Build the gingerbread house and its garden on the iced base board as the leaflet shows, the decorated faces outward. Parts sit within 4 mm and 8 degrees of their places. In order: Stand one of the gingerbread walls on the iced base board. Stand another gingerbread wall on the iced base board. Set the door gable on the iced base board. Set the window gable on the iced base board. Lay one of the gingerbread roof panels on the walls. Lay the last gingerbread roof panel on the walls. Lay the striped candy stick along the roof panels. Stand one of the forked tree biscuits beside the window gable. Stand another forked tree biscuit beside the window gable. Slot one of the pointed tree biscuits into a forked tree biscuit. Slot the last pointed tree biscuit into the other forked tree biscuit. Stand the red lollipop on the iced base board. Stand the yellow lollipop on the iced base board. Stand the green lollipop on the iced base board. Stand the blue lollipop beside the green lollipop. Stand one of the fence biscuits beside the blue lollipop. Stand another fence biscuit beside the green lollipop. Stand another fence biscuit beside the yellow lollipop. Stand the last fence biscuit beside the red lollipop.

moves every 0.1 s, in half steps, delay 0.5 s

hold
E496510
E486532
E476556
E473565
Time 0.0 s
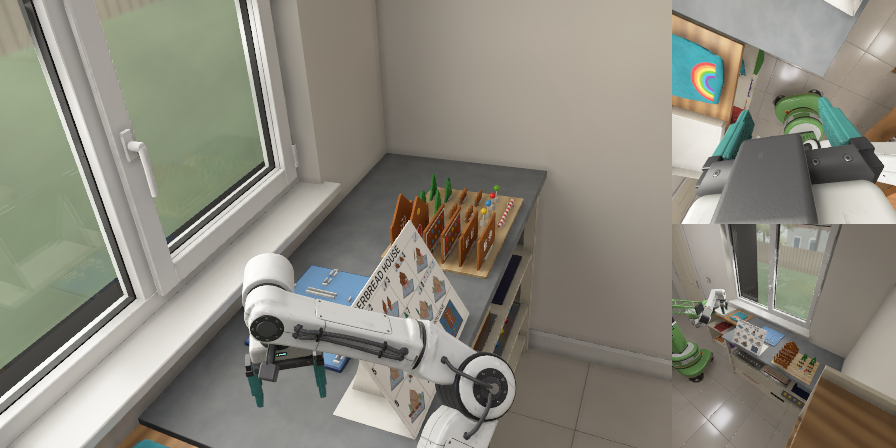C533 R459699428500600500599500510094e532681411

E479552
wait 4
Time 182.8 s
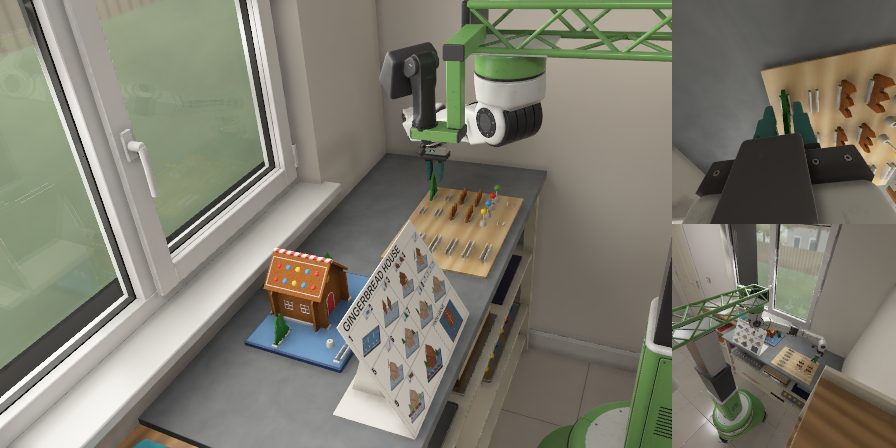C533 R557754714500600500589500454026e548670636

hold
hold
hold
R501478498
R499452497500498500500
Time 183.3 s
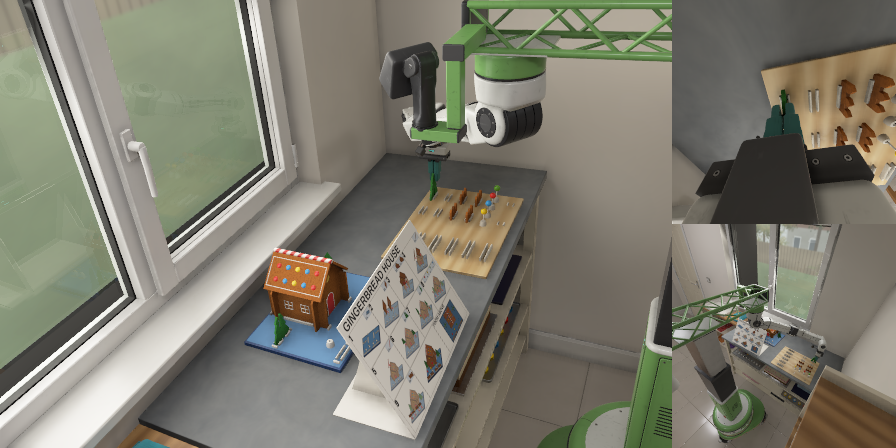C533 R557754714500600500589500454006e548670636

R489424490500496500500
R479408479500492500500e427470476
R464404463500486500500e414468466
R454410452498480499500e414472457
R447418444498478499500e416478449
R443420439498476499500e421478447
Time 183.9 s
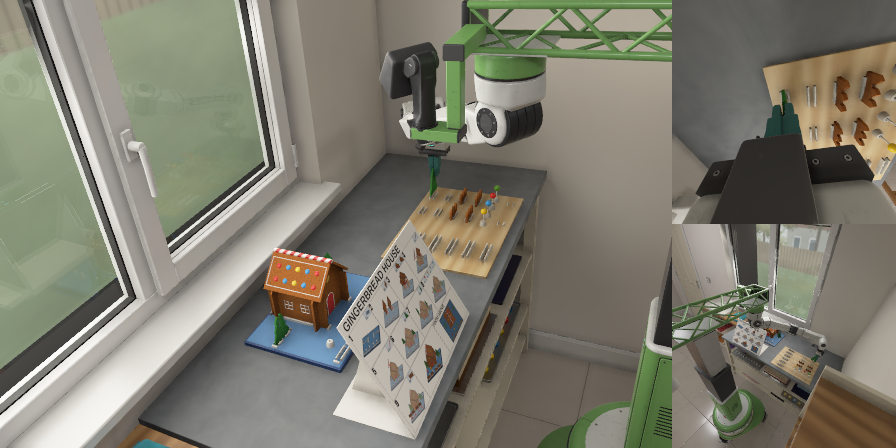C533 R557745713500600500590500456005e541668634

R441424434498476499500
R439426433498474499500
R436436430498472499500
R432450423498470499500e439488429
R429470417498470499500e441496419
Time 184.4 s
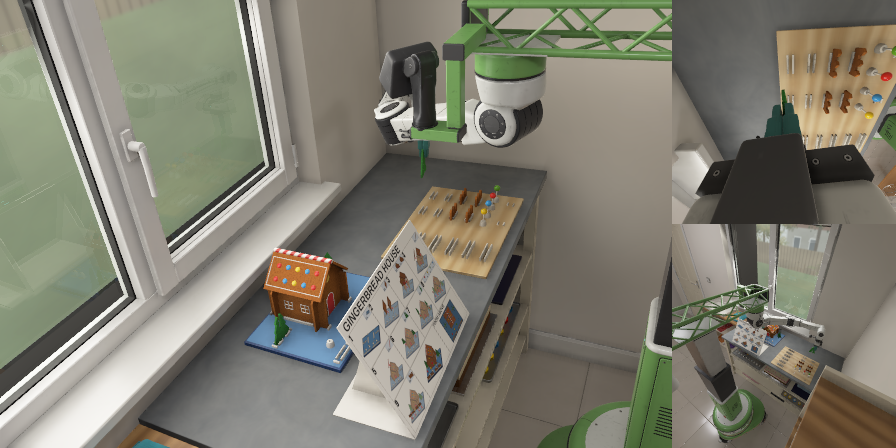C533 R546723702499600501595501469004e522662625

R426484414498468499500
R424494413498466499500
R425498411498466499500e459510405
R427500412500468500500e458488402
R429498413500468500500e464484403
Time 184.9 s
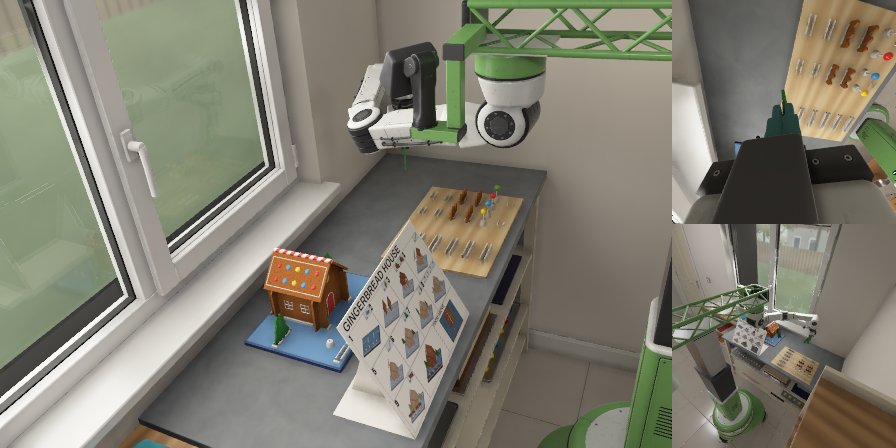C533 R529707683499600501600501494004e504658608

R430498411498468499500e475498404
R430500409498468499500e484508404
R430500409500466500500e490508404
R430500409500466500500e494502406
R433500408498468499500e493480404
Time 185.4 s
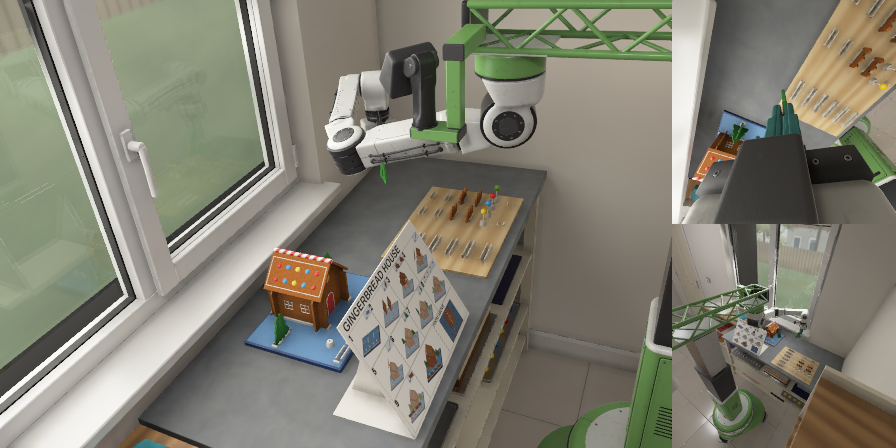C533 R507706658499600501596500527004e489659578

R433498408498468499500e498476408
R433498408500468500500e506488408
R434500406500468500500e514500411
R437500405500468500500e517500417
R437498405500466500500
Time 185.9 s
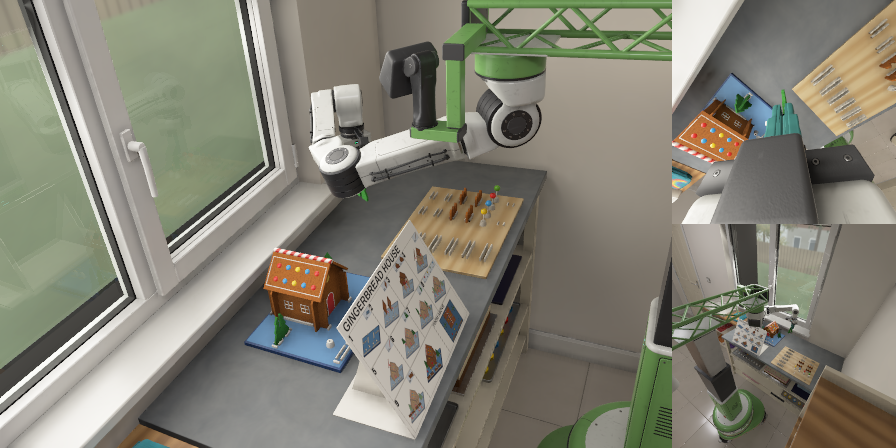C533 R490706636500600500585500553004e487660557

R437498405498468499500
R437500405498470499500
R438500406499474502500e523494438
R439500404499482502500e523490442
R440498403500490500500e523488447
